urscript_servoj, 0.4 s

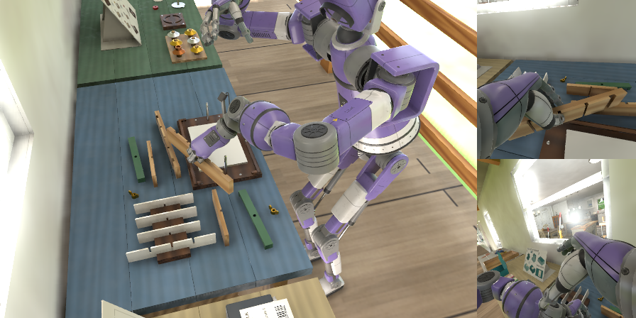R joints 96 46 -27 128 -97 69 -106, 413 -32 456, 1 81 -59, 92 22 31, 96, tips 15 -12 123, 21 106 124, 4 106 125, -13 107 122. L joints 113 28 -105 110 40 -66 128, 534 -25 101, 12 -45 -89, -94 -34 5, 11, tips 15 -32 124, 24 -58 125, 5 -58 125, -10 -37 62. Torso joints 455. Base. Camera 750 873 946, -26 -68 -69, -93 37 0
servoj([1.6718, 0.8067, -0.4714, 2.2306, -1.6966, 1.1994, -1.8501]) # right
rq_move(0) # right
set_thumb([0.015, -0.012, 0.123]) # right
set_index([0.021, 0.106, 0.124]) # right
set_middle([0.004, 0.106, 0.125]) # right
set_ring([-0.013, 0.107, 0.122]) # right
servoj([1.9705, 0.4830, -1.8340, 1.9244, 0.7020, -1.1558, 2.2384]) # left
rq_move(226) # left
set_thumb([0.015, -0.032, 0.124]) # left
set_index([0.024, -0.058, 0.125]) # left
set_middle([0.005, -0.058, 0.125]) # left
set_ring([-0.010, -0.037, 0.062]) # left
set_torso([0.455])
set_base([0.000, 0.000, 0.0000])

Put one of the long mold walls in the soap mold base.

servoj([1.6676, 0.8079, -0.4711, 2.2319, -1.6971, 1.1975, -1.8508]) # right
servoj([1.9480, 0.2893, -1.8477, 1.7181, 0.7748, -0.9232, 2.0042]) # left
rq_move(255) # left
set_thumb([0.016, -0.048, 0.119]) # left
set_index([0.022, -0.050, 0.123]) # left
set_middle([0.005, -0.051, 0.122]) # left
set_ring([-0.010, -0.037, 0.061]) # left
set_base([0.000, 0.000, -0.0001])
